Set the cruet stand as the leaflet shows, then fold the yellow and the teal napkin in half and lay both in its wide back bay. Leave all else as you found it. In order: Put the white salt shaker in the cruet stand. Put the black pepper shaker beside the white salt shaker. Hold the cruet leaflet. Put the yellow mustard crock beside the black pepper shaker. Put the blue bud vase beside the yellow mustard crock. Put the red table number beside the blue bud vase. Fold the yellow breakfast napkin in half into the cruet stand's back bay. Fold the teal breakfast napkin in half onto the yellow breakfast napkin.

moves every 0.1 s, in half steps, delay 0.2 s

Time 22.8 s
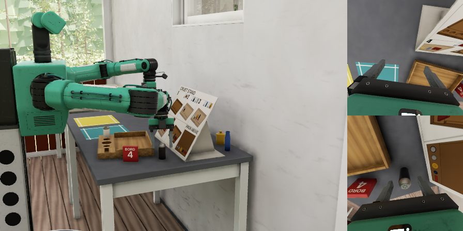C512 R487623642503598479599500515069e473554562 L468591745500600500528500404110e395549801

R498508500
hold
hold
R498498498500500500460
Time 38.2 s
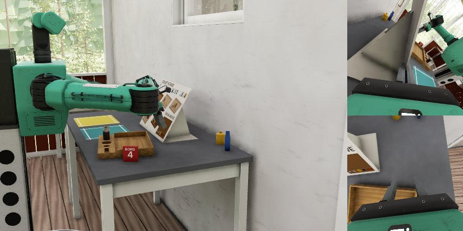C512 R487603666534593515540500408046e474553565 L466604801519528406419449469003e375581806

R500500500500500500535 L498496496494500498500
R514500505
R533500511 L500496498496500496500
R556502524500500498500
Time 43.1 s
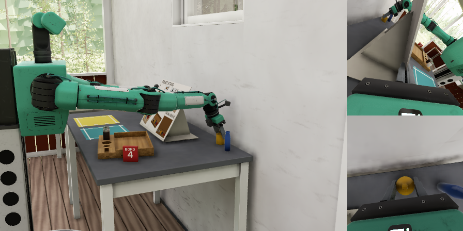C512 R562626698537591516540500408046e472566628 L466605801519526405419449470003e375580806

hold
R496480496
R492460497e507474487
R477440494500494500500
R457430487500486500500
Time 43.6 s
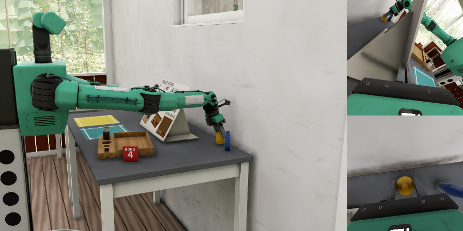C512 R562624698537591516540500408046e473566627 L466605801519526405419449470003e375580806

R430440481500480500500
R408452475500474500500
R394468474500470502500e510486395
R392478474500470502500
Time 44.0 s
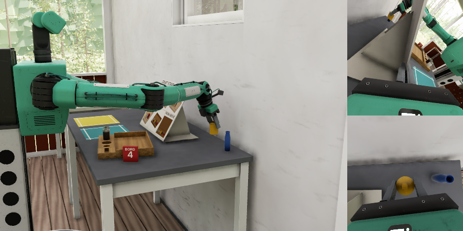C512 R551611696536591520551499414046e477559611 L466605801519526405419449470003e375580806

R388488475500470502500
R388494473500470502500
R388496475500470502500e493504432
R388496477500470502500e492500442
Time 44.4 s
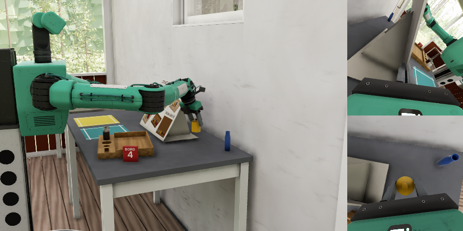C512 R527607691530591528569499427046e479557590 L466605802519526405419449470003e375580806

R386496479500470502500e492500450
R386496483500470502500e493500460
R386498485500470502500e494502468
R385494489500470500500
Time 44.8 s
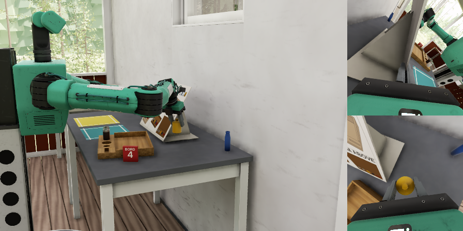C512 R503607686523591533583500444046e477557577 L466605801519526405419449470003e375580806

R385494491500470500500
R385494493500470500500
R383496495500468502500e500498496
R386496499500470502500
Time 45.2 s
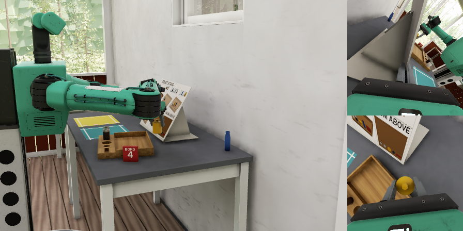C512 R478606684515591537593499464046e476558571 L466604801519526405419449470003e375580806

R386494501500470500500
R384496503500470500500
R386498503500470502500
R386500503500470502500e507506544
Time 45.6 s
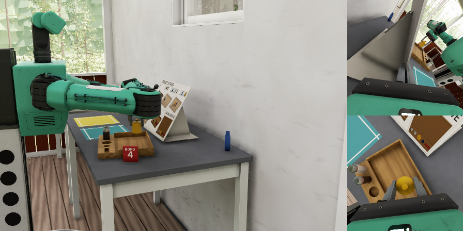C512 R453606684506592540599499486046e476558572 L466605801519526405419449470003e375580806

R386504503502470500500e508504550
R394510500502472500500e506506552
R412518499500480500500e506516548
R438522499500486500500
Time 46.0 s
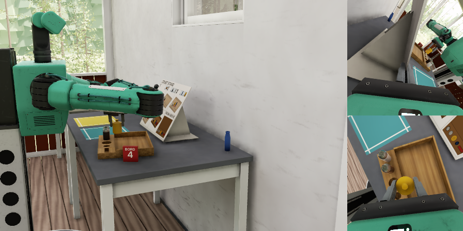C512 R428606685497591541600499509046e478559582 L466605801519526405419449470003e375580806

R466522499
R484518497
R494510498
hold
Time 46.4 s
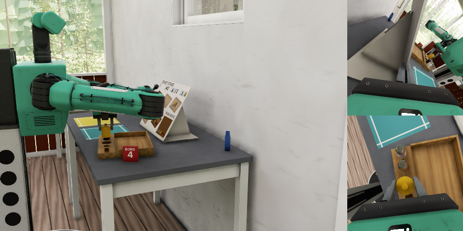C512 R417611685493591540599499517046e478563591 L466605801519526405419449470003e375580806

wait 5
R500500498
hold
hold
hold
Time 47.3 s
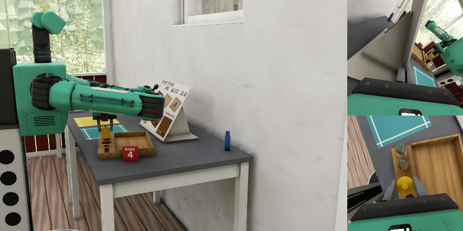C512 R417612685493591540599500517046e478564591 L466605801519526405419449470003e375580806

R501508492
R505520488
R503524490
R502522496
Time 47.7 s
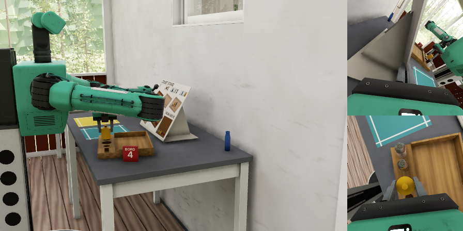C512 R417614684493591540599500517046e478565590 L466605801519526405419449470003e375580806

R500522498
R498520498
R498520496
R500524496
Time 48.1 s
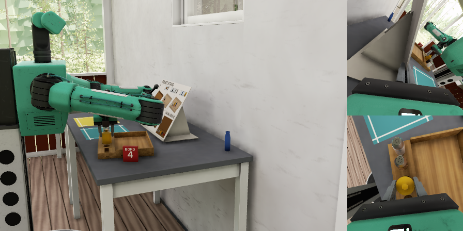C512 R418619684493591540599500517046e477568588 L466605801519526405419449470003e375580806

R500512496
R498502496498500500500
hold
hold
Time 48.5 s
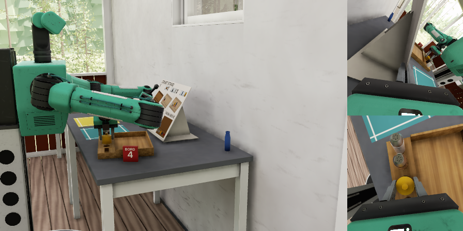C512 R418623684493591540599500517046e477571588 L466605801519526405419449470003e375580806

R500500496500500500514
hold
hold
R498498498
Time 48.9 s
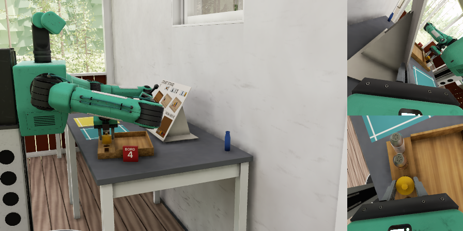C512 R418623684493591540598500517058e477571588 L466605801519526405419449470003e375580806

hold
hold
hold
R500482498500500500504
R500460498
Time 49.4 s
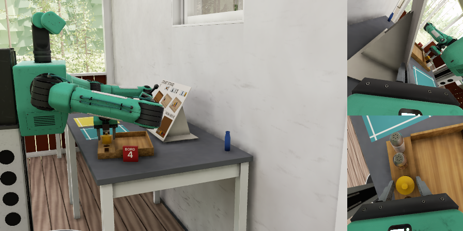C512 R418623684493591540598500517060e477571588 L466605801519526405419449470003e375580806

R504440496498496500500
R510426495494492498500
R527414492490488497500
R545414490488482497500
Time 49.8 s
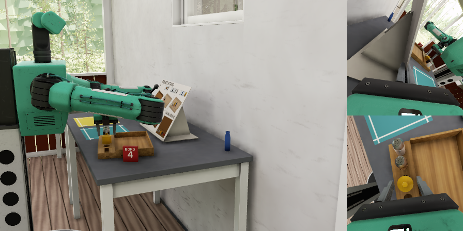C512 R418615684493592539598500518064e478566588 L466605801519526405419449470003e375580806

R569426489486480497500
R583444488486482495500
R593462487486482495500e496462472
R599478486486480495500
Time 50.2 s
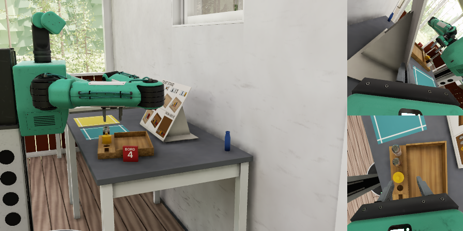C512 R428597682491595530595500530064e479550585 L466605801519526405419449470003e375580806

R605490486487480493500
R605498484487480491500
R605500484487482491500
R605500486487482491500
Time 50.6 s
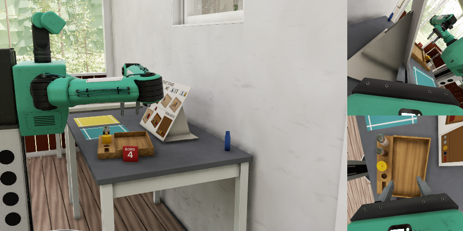C512 R451591680491598518590500544064e478545580 L466605801519526405419449470003e375580806

R607502486487480491500e501490510
R605500486487480489500e501486514
R607500486487482487500e501486518
R605500488489482489500e502490522
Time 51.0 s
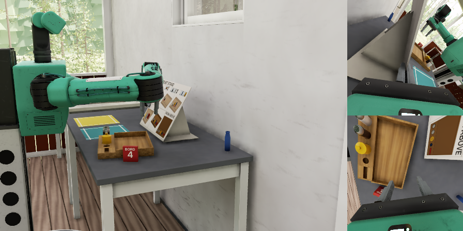C512 R474592677494600507582501557064e478544580 L466605801519526405419449470003e375580806

R607498488489480489500e502492524
R607498486489480487500e502492528
R607498488489480487500e503494534
R607500488489480487500e500494532
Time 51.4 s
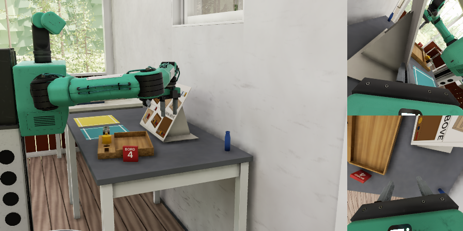C512 R498592674501600498573501568064e478541585 L466605801519526405419449470003e375580806

R608498490491482485500e501490538
R607498488491482485500
R608498490493480485500
R610502489493480485500
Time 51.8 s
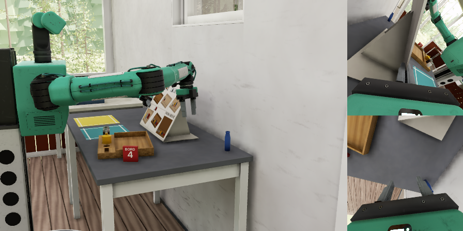C512 R522592672511599490562501578064e478540592 L466605801519526405419449470003e375580806

R610506489493480485500
R608514490493480485500
R602528492493480483500e495518565
R592540493495480484500
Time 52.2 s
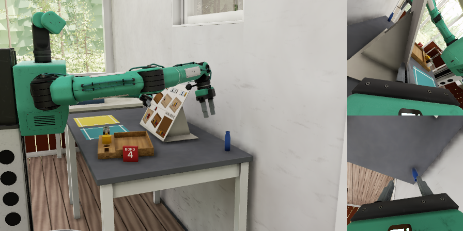C512 R546592669521597487550501587064e478541602 L466605801519526405419449470003e375580806

R564548495495486486500
R536552497497490490500
R516544499
R504528500
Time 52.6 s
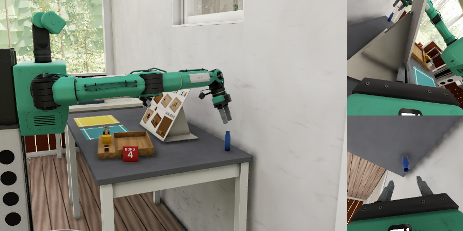C512 R566601668532594486538501592064e477546615 L466605801519526405419449470003e375580806

R498512500
hold
hold
R498500496
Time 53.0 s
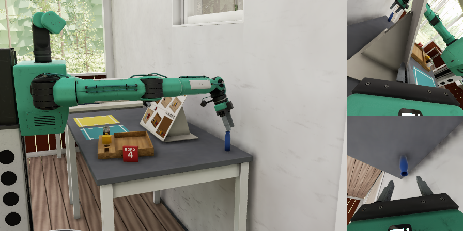C512 R568607668534593486536500593064e477550617 L466605801519526405419449470003e375580806

hold
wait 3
R496498498
hold
hold
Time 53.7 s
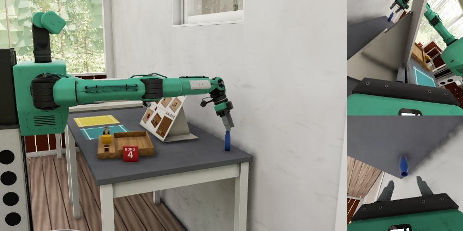C512 R568608668535593486536500593064e477551616 L466605801519526405419449470003e375580806

hold
R494512498
R492530501
R494548502
R496560502
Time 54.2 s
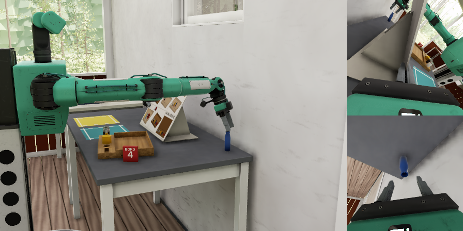C512 R568609668535593486536500593064e477551616 L466605801519526405419449470003e375580806

R496560500
R498552496
R498538498
R496526498
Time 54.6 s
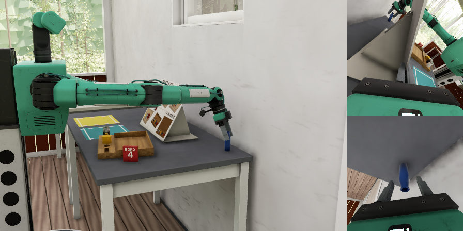C512 R567621669534593486536500593064e476558618 L466605801519526405419449470003e375580806

R496512498
hold
hold
R498498498500500498460
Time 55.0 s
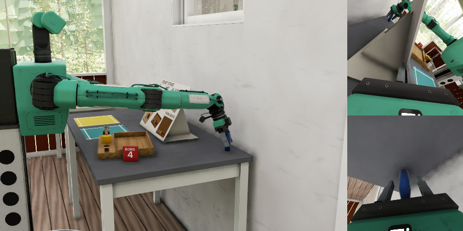C512 R567627669534593486536500593064e476562619 L466605801519526405419449470003e375580806

R498498498500500498460
R498498496500500500460
R498496496500500500468
R498498498
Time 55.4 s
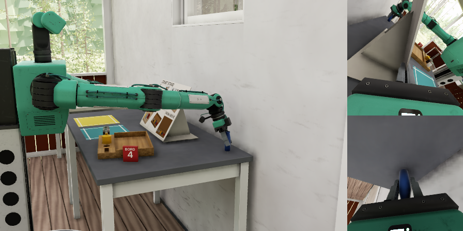C512 R567627669535593486536500593027e476562619 L466605801519526405419449470003e375580806

hold
hold
hold
R498480496e500482500
R492458497e507472491
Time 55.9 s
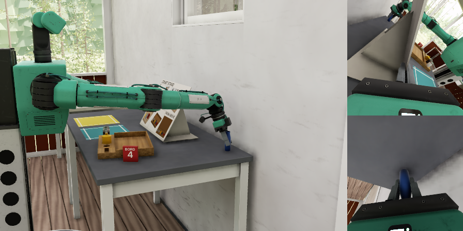C512 R567627669535593486536500593027e476562619 L466605801519526405419449470003e375580806

R476438496502506500500e512462469
R456430495502510502500
R427436494500516502500
R403450495500522500500
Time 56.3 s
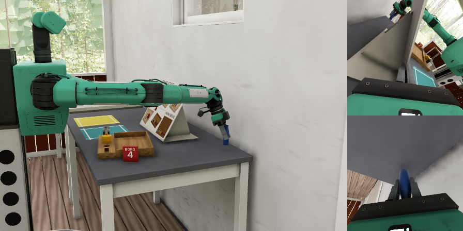C512 R564618669535593486539500592027e477556614 L466605801519526405419449470003e375580806

R393468494500522500500
R389480495500522502500e500476452
R387490495500524502500e499478466
R385494495500524502500
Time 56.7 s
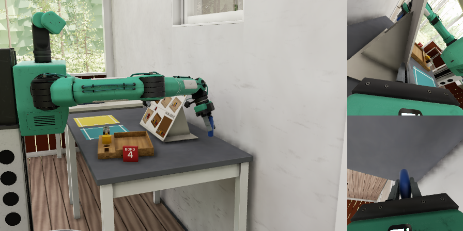C512 R543608668533592481552499586027e479547600 L466605801519526405419449470003e375580806

R385496495500524502500
R387496495500524502500
R383496495500524502500
R385496495500524502500e500496498
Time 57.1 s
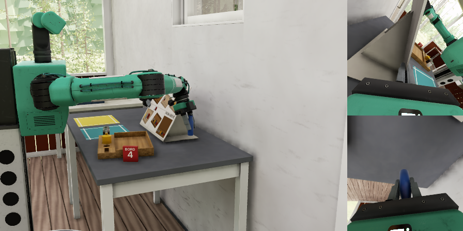C512 R519607668529593476566499575027e479544593 L466605801519526405419449470003e375580806

R385498495498524502500e500498502
R385498497498522502500e501498508
R385498497500522502500e497472518
R385496497500524500500e496462524
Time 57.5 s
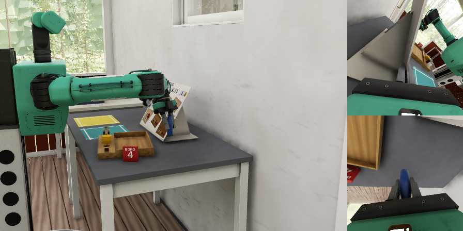C512 R494606667524593471578500563027e479543591 L466605801519526405419449470003e375580806

R385496497500524500500e494460531
R383496495500524502500e496468528
R383496495500524502500e498490532
R383498497500524502500e499502538
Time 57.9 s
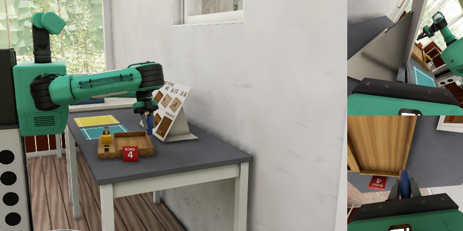C512 R469606667519593467587499549027e478536595 L466605801519526405419449470003e375580806

R385500497500524502500e497506544
R386500499500524502500e498506546
R388504499500522502500e496510552
R391510496500522500500e493512559
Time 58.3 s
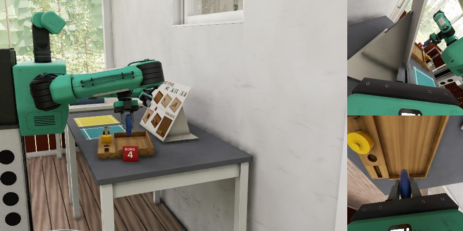C512 R445605666512593464595500532027e477535603 L466605801519526405419449470003e375580806

R409518497500518500500e496516548
R434524499500512502500e495520540
R462524499
R484520497
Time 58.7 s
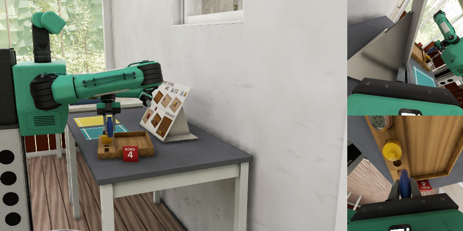C512 R424608666508593463598499518027e476537615 L466605801519526405419449470003e375580806

R494512496
hold
hold
hold
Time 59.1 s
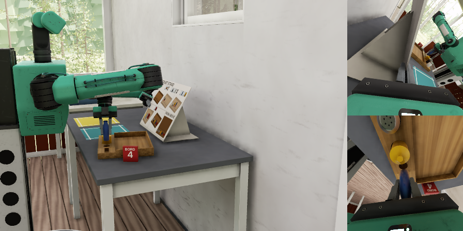C512 R420612666506593463599500517027e476540618 L466605801519526405419449470003e375580806

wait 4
R500500500
hold
hold
hold
R498512498
R496524500
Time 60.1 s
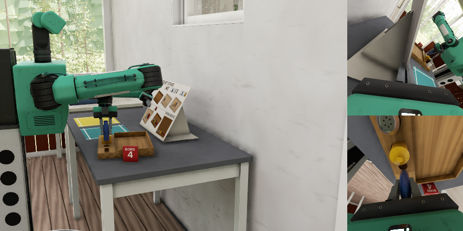C512 R421612666506593463599500517027e476540618 L466605801519526405419449470003e375580806

R498526500
R498524498
R498524498
R498524498
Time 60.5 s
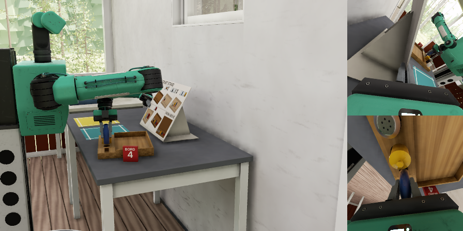C512 R420617667506593463599500517027e476543619 L466605801519526405419449470003e375580806

R500522498
R500520498
hold
R498502498
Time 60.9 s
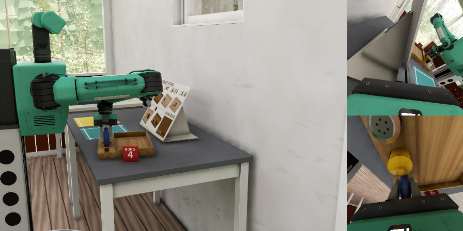C512 R420622667506593463599500517027e476546620 L466605801519526405419449470003e375580806

hold
hold
R500500496500500500514
hold
hold
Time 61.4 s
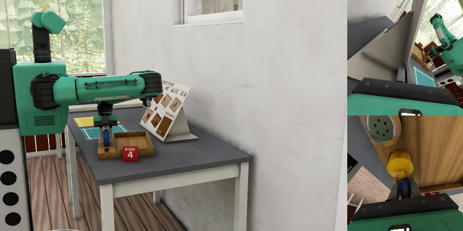C512 R420623667506593463599500517027e476547620 L466605801519526405419449470003e375580806

R498498498
hold
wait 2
R500482498 L503494486
R500464498 L508494471
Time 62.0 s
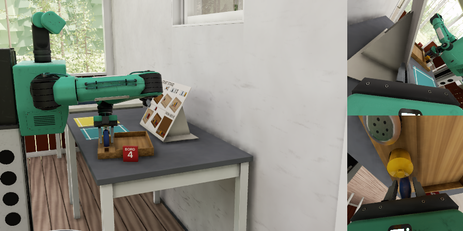C512 R420623667506593463599500517041e476547620 L466605801519526405419449470003e375580806

R498446496502502500500 L514496453
R498438494502506500500 L521496438
R499444490502516500500 L524494428
R499454488502528500500 L528494420
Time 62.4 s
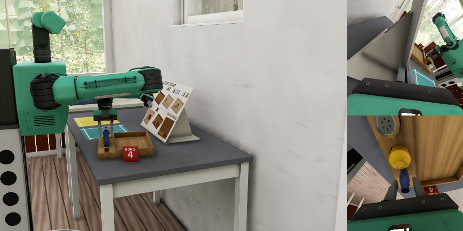C512 R420614666506593463599500516041e476543619 L469605794519526405419449469003e374581806

R501462486502534500500 L530494415e510506495
R501464484504536500500 L530496415e511506493
R502466478504536500500 L528496418e517512491
R506470471504536500500 L528494416e521516486
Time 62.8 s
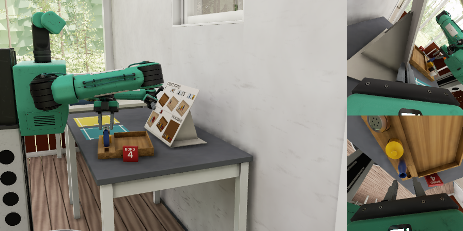C512 R421605664498593464600500495041e477537612 L475605777520526405419449470003e374583806

R507480467504536500500 L530494415e525516484
R509488463502536500500 L530496415e529514484
R511498461502536498500 L530496417e531518482
R511504461504536498500 L530496415e533518479
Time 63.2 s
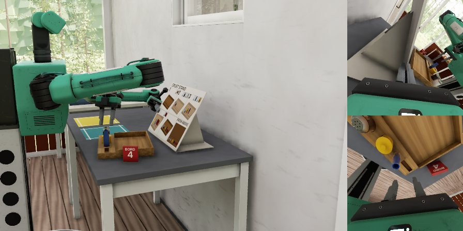C512 R422599658489595469595500468041e477533600 L482604759519526405419449470003e377585803

R513508463504536498500 L528494420e532518477
R515508463502536498500 L524494426e532516477
R519508464502536498500 L519496440e527514480
R522508468504536498500 L515498455e523512484
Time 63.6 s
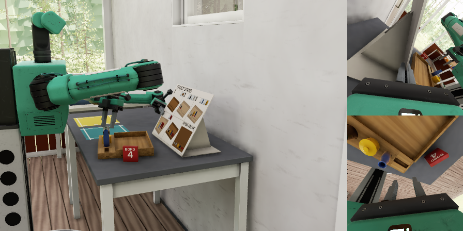C512 R426600650483595475582500443041e477534584 L489604741519526405419449470003e384588800

R524508472504536498500 L509500465e517510487
R528506474502536498500 L506500475e511510489
R530506476502534496500 L501498488e509510491
R530508478502534496500 Le506510494
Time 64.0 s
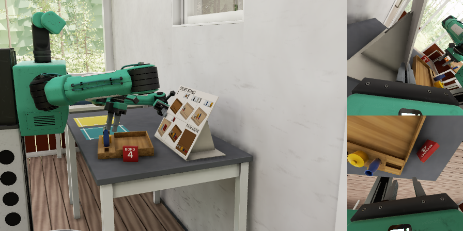C512 R431602644478596483563500422041e474535569 L492605732519526405419449470003e388589797

R533508481502536496500 L498498498
R535508483502536496500
R535508483502536496500e479500460
R535510485500536496500
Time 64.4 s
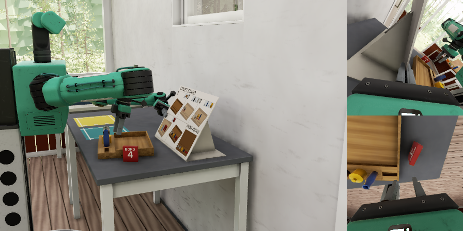C512 R439604639477597490540500408041e470537556 L492605731519526405419450470003e389590796

R535512487500534496500
R535516487502534496500
R529520488502534496500
R519524490500528496500
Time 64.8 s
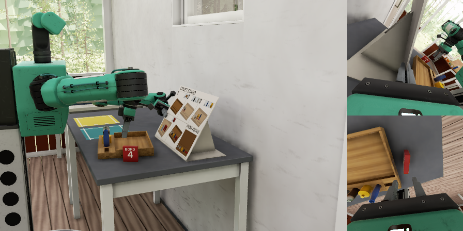C512 R447607636478597497513500401041e466538548 L492605731519526405419450470003e389590796

R510524495500516498500
R504520498500506500500
hold
hold
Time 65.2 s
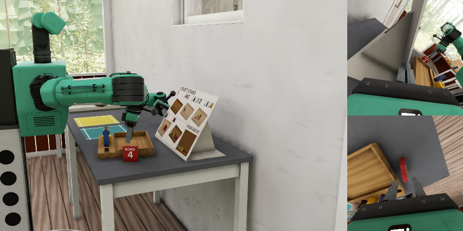C512 R451612634479598501496500400041e464541543 L492605731519526405419450470003e389590796

R498500500
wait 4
R498498500
hold
hold
L498500498500500500537
hold
